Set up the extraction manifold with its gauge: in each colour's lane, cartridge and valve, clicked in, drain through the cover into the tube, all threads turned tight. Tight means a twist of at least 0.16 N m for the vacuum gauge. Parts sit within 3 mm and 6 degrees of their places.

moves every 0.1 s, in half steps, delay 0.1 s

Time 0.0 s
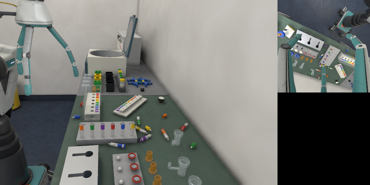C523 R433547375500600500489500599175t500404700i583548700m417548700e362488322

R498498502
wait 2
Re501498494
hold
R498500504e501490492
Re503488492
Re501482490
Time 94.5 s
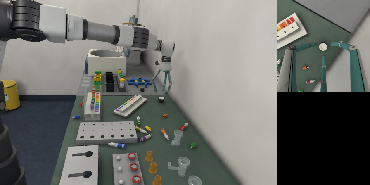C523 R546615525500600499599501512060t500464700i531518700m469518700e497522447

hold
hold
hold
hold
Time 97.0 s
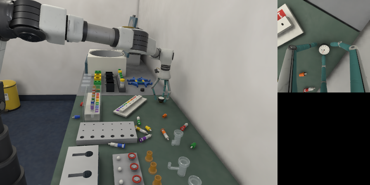C523 R546626522500600500599500512056t500466700i530517700m470517700e496526447

Rt500507498i491495498m509495498
Rt500514496i482489494m518490494
Rt500523492i472483489m529484489
Rt500522493i472484489m528484489
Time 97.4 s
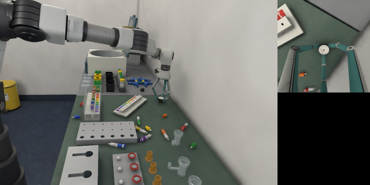C523 R546626522500600500599500512037t500476699i522513699m478513699e496526447

hold
Rt500519494i471483488m527483489
hold
hold
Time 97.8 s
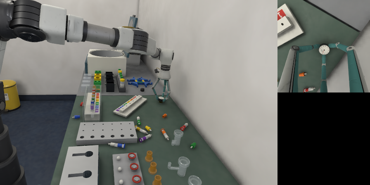C523 R546626522500600500599500512035t500478698i521513699m479513699e496526447

R494474495500498500500
R490454497500494500500
R482442496500482500500
R468444497500464500500
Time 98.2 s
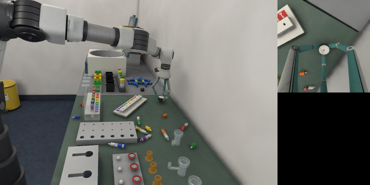C523 R546623522500600500599500513035t500478698i521513699m478512699e497524446

R452458496500442500500
R438470496500424500500i472483489m528485489
R424478497500408500500
R416478498500396500500
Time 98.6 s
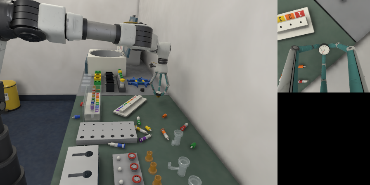C523 R539616522500600500591500541035t500478698i521513699m479513699e500519440

R412478498500388502500
R410478496500384502500
R410478496500384502500
R410478498500384502500
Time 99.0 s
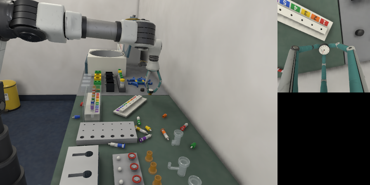C523 R524613522500600500547500588035t500478698i521513699m479513699e502516434

R410478498500386500500
R410478498500384500500
R410478498500384500500
R410478498500384502500
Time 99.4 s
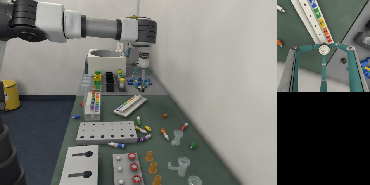C523 R509610522500600500479500598035t500478698i521513699m479513699e503514432

R410478498500386502500i471484488m528484489
R410478496500386502500
R410478496500384500500
R410478498500384500500
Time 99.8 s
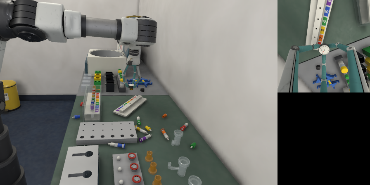C523 R494606522500600500421500562035t500478698i521513699m479513699e503514432

R410478498498384502500
R410480500498384502500
R410478498500384502500e494508524
R412478498502384502500e494504524
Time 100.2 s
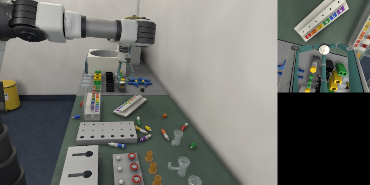C523 R480604522500600499400500505035t500478698i521513699m479513699e502515435

R410478498500386502500
R410478498500386502500
R410480498500384502500
R410478498500384502500
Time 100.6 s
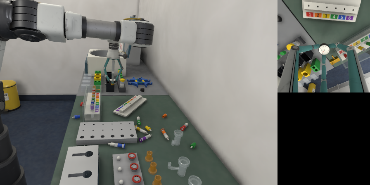C523 R463600522500600499425499433035t500478698i521513699m479513699e500517439

R412478496502384502500
R412478498502386502500
R418480497500394502500t500519495m529485489
R426482497500404500500
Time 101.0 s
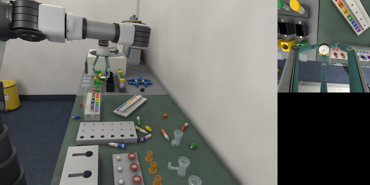C523 R447597522499600499486499401035t500478698i521513699m479513699e498520446

R440490499500422500500
R452500498502440502500e488504521
R470516497500462502500
R482528496500480500500
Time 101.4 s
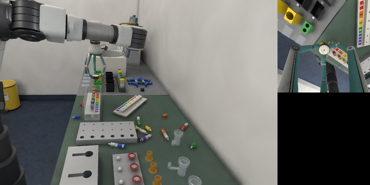C523 R437595522500600499532499405035t500478698i521513699m479513699e494522452

R492524497500492500500
R496512498
hold
hold
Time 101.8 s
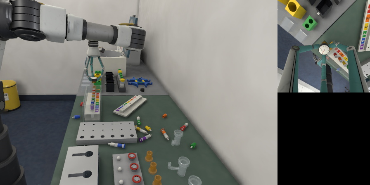C523 R434599522500600498544499410035t500478698i521513699m479513699e494523453

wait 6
R498498498
R500498498i470485488
hold
R500498498
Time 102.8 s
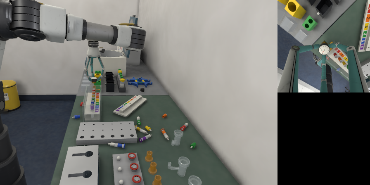C523 R435600522499600499544499410035t500478698i521513699m479513699e494523453

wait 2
R498500498t500517495i473485489m528487490
R500504498
R500508498t500516496i474486490m526488491
R500510498t500515496i474487491m525488491
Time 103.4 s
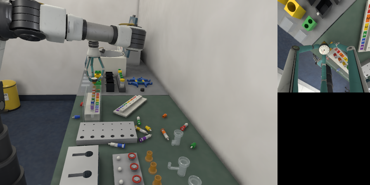C523 R435600522499600499544499410036t500478698i521513699m479513699e494523453

R498510498i475487491
R498510498
R498510498
R498512498
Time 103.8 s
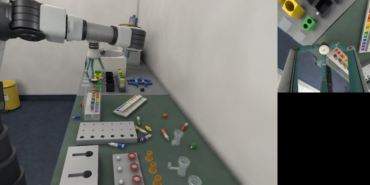C523 R435602522499600499544499410036t500478699i521513699m479513699e494524452

R498510498
R498506498t500514496i475488491m524488492
hold
hold
